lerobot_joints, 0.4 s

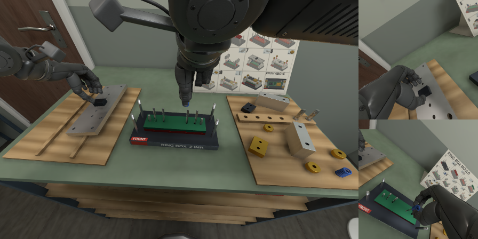R joints 143 25 -89 111 90 -96 92, 474 -44 148, 0 0 -100, 99 -14 0, 9, tips 15 36 123, 24 59 125, 6 61 125, -10 43 56, -22 42 51. L joints 126 60 -93 103 83 -62 42, 606 246 73, 8 -18 -98, -99 13 -10, 32, tips 15 -23 124, 21 -70 125, 4 -70 125, -12 -71 122, -27 -73 109. Torso joints 112. Base. Head -4 30. Camera 227 -6 336, 68 -7 -73, -7 -100 2
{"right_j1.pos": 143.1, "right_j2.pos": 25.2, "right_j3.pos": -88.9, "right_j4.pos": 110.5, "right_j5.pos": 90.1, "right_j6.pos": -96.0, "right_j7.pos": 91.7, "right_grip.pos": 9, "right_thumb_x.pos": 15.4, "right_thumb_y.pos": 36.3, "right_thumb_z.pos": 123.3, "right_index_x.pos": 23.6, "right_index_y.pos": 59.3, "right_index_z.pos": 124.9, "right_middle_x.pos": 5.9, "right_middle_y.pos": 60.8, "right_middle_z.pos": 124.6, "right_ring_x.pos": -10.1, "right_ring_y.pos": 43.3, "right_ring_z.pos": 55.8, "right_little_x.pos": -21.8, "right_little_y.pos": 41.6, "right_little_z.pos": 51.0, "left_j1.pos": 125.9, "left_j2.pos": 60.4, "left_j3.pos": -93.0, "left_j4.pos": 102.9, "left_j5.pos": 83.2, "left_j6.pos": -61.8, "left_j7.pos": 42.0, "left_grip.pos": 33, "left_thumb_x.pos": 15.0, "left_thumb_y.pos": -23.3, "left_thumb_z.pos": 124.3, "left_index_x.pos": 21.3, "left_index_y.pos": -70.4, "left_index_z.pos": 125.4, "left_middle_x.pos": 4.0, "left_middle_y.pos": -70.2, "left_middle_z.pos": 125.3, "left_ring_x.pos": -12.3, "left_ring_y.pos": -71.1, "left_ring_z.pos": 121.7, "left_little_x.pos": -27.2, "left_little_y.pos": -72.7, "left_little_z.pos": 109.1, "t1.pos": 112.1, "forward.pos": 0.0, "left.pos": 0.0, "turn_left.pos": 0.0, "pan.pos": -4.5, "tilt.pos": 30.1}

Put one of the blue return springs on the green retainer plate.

{"right_j1.pos": 142.1, "right_j2.pos": 9.6, "right_j3.pos": -90.9, "right_j4.pos": 95.8, "right_j5.pos": 88.6, "right_j6.pos": -93.8, "right_j7.pos": 92.7, "right_grip.pos": 0, "right_thumb_x.pos": 15.5, "right_thumb_y.pos": 44.8, "right_thumb_z.pos": 120.4, "right_index_x.pos": 22.7, "right_index_y.pos": 55.2, "right_index_z.pos": 123.6, "right_middle_x.pos": 5.9, "right_middle_y.pos": 55.7, "right_middle_z.pos": 122.6, "right_ring_x.pos": -10.3, "right_ring_y.pos": 43.6, "right_ring_z.pos": 55.5, "right_little_x.pos": -21.1, "right_little_y.pos": 40.8, "right_little_z.pos": 51.6, "left_j1.pos": 126.0, "left_j2.pos": 60.2, "left_j3.pos": -93.0, "left_j4.pos": 103.0, "left_j5.pos": 83.1, "left_j6.pos": -61.9, "left_j7.pos": 42.3, "left_grip.pos": 33, "left_thumb_x.pos": 15.0, "left_thumb_y.pos": -23.6, "left_thumb_z.pos": 124.4, "left_index_x.pos": 21.3, "left_index_y.pos": -69.7, "left_index_z.pos": 125.6, "left_middle_x.pos": 4.0, "left_middle_y.pos": -69.8, "left_middle_z.pos": 125.4, "left_ring_x.pos": -12.3, "left_ring_y.pos": -71.3, "left_ring_z.pos": 121.8, "left_little_x.pos": -27.2, "left_little_y.pos": -72.5, "left_little_z.pos": 109.1, "t1.pos": 112.1, "forward.pos": -0.1, "left.pos": -0.1, "turn_left.pos": 0.0, "pan.pos": -4.4, "tilt.pos": 30.1}
